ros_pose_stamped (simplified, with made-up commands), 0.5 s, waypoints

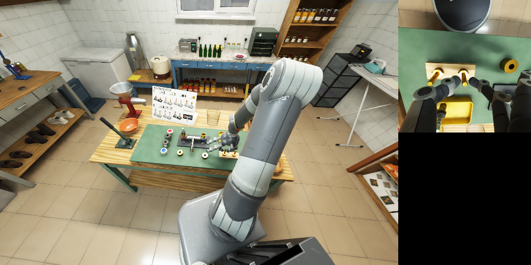R 438 -208 124, 3 7 -100, 41 91 8, 18, tips 0 -21 176, 30 121 160, 0 20 178, -30 125 157. Base. Head -19 49. Camera 14 131 896, 62 -21 -75, -33 -94 0
pose: {position: {x: 0.4375, y: -0.2085, z: 0.1241}, orientation: {x: 0.209, y: 0.977, z: 0.037, w: 0.008}}
gripper: {position: 0.0176}
thumb: {thumb_x: 0.0000, thumb_y: -0.0213, thumb_z: 0.1758}
index: {index_x: 0.0303, index_y: 0.1212, index_z: 0.1602}
middle: {middle_x: 0.0000, middle_y: 0.0196, middle_z: 0.1778}
ring: {ring_x: -0.0303, ring_y: 0.1246, ring_z: 0.1568}
base: {forward: 0.0000, left: 0.0000, turn_left: 0.000}
head: {pan: -0.334, tilt: 0.855}

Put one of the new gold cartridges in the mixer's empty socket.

gripper: {position: 0.0000}
thumb: {thumb_x: 0.0000, thumb_y: -0.0136, thumb_z: 0.1758}
index: {index_x: 0.0303, index_y: 0.1243, index_z: 0.1572}
middle: {middle_x: 0.0000, middle_y: 0.0133, middle_z: 0.1778}
ring: {ring_x: -0.0303, ring_y: 0.1241, ring_z: 0.1574}
base: {forward: 0.0001, left: 0.0000, turn_left: 0.000}
head: {pan: -0.332, tilt: 0.857}
